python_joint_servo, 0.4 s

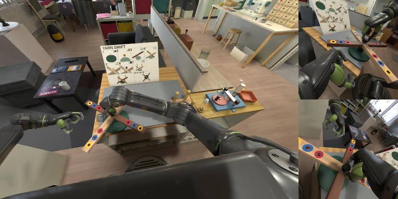R joints 49 0 -66 97 33 -78 24, 406 162 124, 0 0 -100, 59 80 0, 13, tips 13 27 124, 16 67 125, 6 43 69, -10 40 62, -21 40 56. L joints 14 61 -21 72 125 -79 -36, 375 353 76, -43 -64 -64, -83 56 0, 29, tips 16 -16 107, 16 -77 107, 6 -43 74, -10 -40 66, -21 -39 59. Torso joints 443. Head -9 53. Camera 95 -7 623, 59 -9 -80, -15 -99 0
right.servo_j([0.855, 0.003, -1.146, 1.691, 0.574, -1.370, 0.411])
right.gripper.move(0.013)
right.move_thumb(0.013, 0.027, 0.124)
right.move_index(0.016, 0.067, 0.125)
right.move_middle(0.006, 0.043, 0.069)
right.move_ring(-0.010, 0.040, 0.062)
right.move_little(-0.021, 0.040, 0.056)
left.servo_j([0.237, 1.059, -0.369, 1.253, 2.176, -1.385, -0.630])
left.gripper.move(0.029)
left.move_thumb(0.016, -0.016, 0.107)
left.move_index(0.016, -0.077, 0.107)
left.move_middle(0.006, -0.043, 0.074)
left.move_ring(-0.010, -0.040, 0.066)
left.move_little(-0.021, -0.039, 0.059)
torso.move(0.443)
head.move(-0.154, 0.926)

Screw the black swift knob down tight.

right.servo_j([0.844, -0.010, -1.147, 1.696, 0.519, -1.402, 0.480])
right.gripper.move(0.000)
right.move_thumb(0.018, 0.051, 0.116)
right.move_index(0.018, 0.044, 0.117)
right.move_middle(0.006, 0.043, 0.064)
right.move_ring(-0.010, 0.041, 0.058)
right.move_little(-0.021, 0.041, 0.053)
left.move_thumb(0.016, -0.017, 0.107)
left.move_index(0.016, -0.078, 0.107)
left.move_ring(-0.010, -0.039, 0.066)
